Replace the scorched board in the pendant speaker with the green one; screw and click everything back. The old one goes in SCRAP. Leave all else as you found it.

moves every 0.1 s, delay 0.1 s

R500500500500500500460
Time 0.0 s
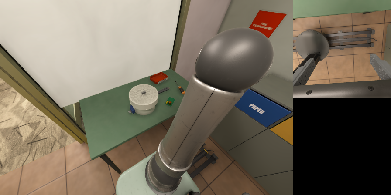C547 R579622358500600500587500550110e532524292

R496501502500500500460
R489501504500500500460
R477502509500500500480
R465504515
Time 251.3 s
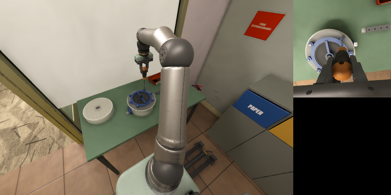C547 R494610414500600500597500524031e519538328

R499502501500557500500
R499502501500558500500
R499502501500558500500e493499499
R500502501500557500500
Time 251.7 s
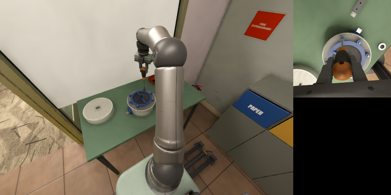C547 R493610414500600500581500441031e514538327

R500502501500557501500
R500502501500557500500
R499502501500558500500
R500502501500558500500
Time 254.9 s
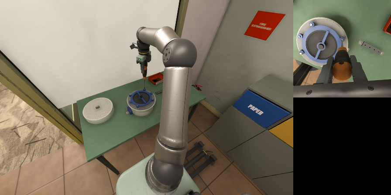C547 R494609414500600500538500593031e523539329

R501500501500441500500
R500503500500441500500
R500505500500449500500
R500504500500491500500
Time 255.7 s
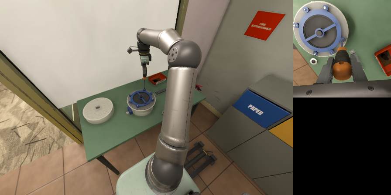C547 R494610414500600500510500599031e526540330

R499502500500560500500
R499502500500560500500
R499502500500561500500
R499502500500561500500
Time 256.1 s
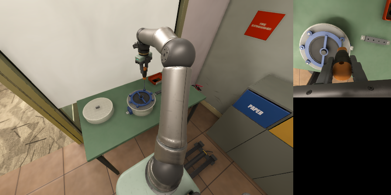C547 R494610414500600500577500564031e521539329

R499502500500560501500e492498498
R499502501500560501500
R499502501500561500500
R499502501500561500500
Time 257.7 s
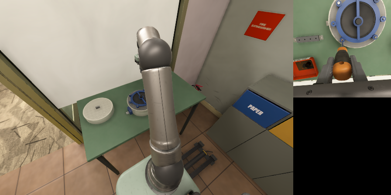C547 R494610415500600500412500453031e504538326

hold
R499496501500476500500
R499491500500451500500
R499492500500442500500
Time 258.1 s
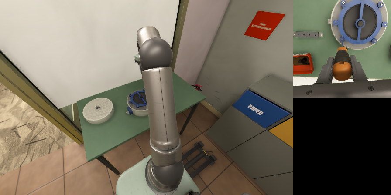C547 R494609415500600500427500432031e504538326

R500499499500442500500e513500501
R500503499500442500500
R500502499500441500500
R499501499500441500500
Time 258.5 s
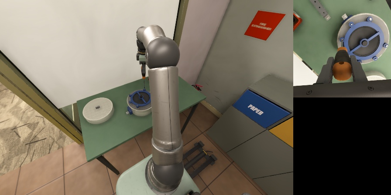C547 R494608415500600500506500400031e509537326

R499501500500441500500
R500500500500441500500
R501500499500441500500
R501500499500441500500e513501502
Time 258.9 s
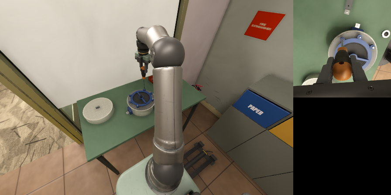C547 R494609414500600500588500452031e514538327

R501500499500441500500
R501500500500441500500
R500500500500441500500
R500500500500441500500
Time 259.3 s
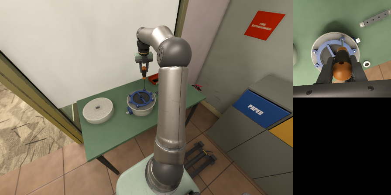C547 R494609414500600500592500539031e519538328

R501500500500441499500
R501500500500442499500e514504504
R501500500500441500500
R501500501500441500500
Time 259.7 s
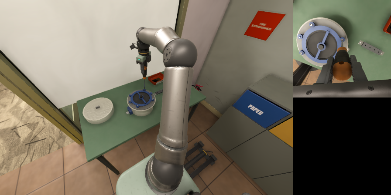C547 R494609414500600500527500596031e525540330

R500500501500441500500
R500503501500441500500
R501506501500450500500
R500504500500491500500
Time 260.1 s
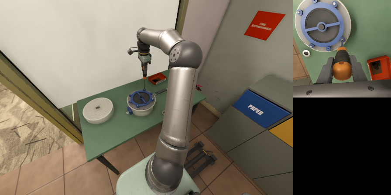C547 R494610415500600500446500584031e529542332

R500502499500535500500
R499502499500555500500e490495496
R499502499500560500500
R499502500500560500500
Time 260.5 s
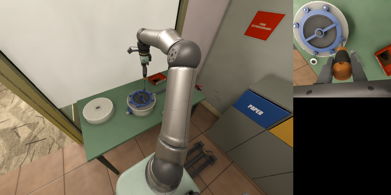C547 R494610414500600500510500599031e525540330

R499502500500560500500
R499502500500560500500
R499502500500561500500
R499502500500561500500
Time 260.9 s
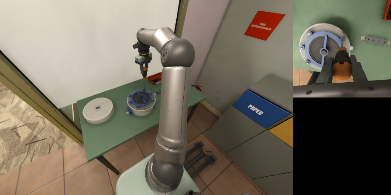C547 R494610414500600500584500554031e520539329

R499502500500561500500e491498497
R499502500500560500500
R499502501500560500500
R499502501500560500500
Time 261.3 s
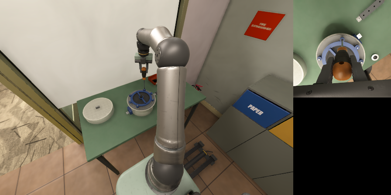C547 R494610414500600500595500469031e515538328

R499502501500561500500
R500502501501561500500
R500502501500560500500
R500502501500560500500
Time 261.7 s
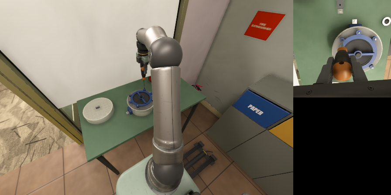C547 R494610415500600500535500406031e510538327

R500502501500561500500e492500499
R500502500500561500500
R501502501500561500500
R501502500500560500500
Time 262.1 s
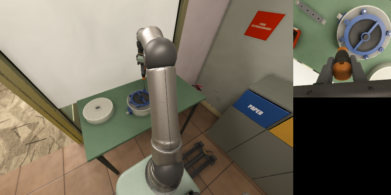C547 R494610415500600500448500415031e506538326

R501502500500556500500
R500502500500536500500
hold
R500502500500503500500
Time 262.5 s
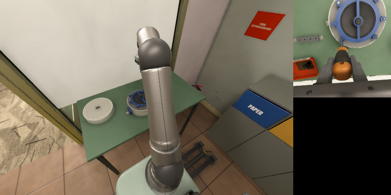C547 R494610415500600500412500452031e503538326

hold
R500501500500497500500
R499496500500476500500
R499491500500454500500
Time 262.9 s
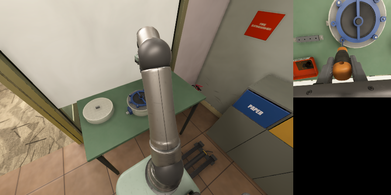C547 R494610415500600500416500446031e503538326

R500493500500444500500
R500499500500442500500e513499501
R499502499500441500500
R500502499500441500500
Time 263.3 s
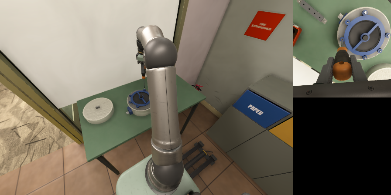C547 R494608415500600500484500401031e507538326

R500502499500441500500
R500501499500441500500
R500500499500441500500
R500500499500441500500
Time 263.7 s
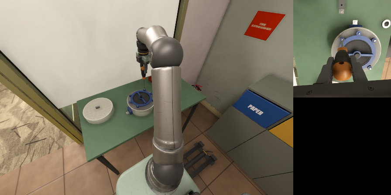C547 R493609414500600500567500426031e512537327

R501500500500441500500e513502503
R501500500500442500500
R501500500500441500500
R500500499500441500500
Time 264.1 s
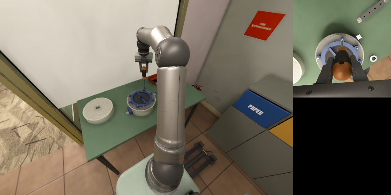C547 R494609414500600500600500506031e517538327

R501500500500441500500
R501500500500441500500
R500500500500442500500e513504504
R500499500500442500500
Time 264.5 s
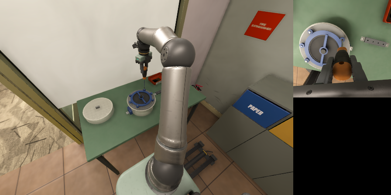C547 R494609414500600500548500588031e523539329

R501500501500441500500
R501500501501441500500
R500503501501441500500
R500506501500449500500e513507507
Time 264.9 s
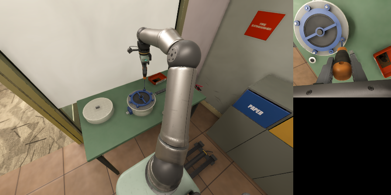C547 R494609415500600500461500592031e528541331

R500505500500491500500e505503503
R500502499500535500500
R499502499500555500500
R499502500500560500500
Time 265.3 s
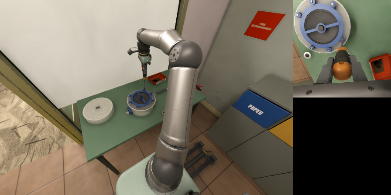C547 R494610414500600500487500599031e527541331

R499502499500561500500
R499502499500561500500
R499502500500561500500
R499502500500560501500
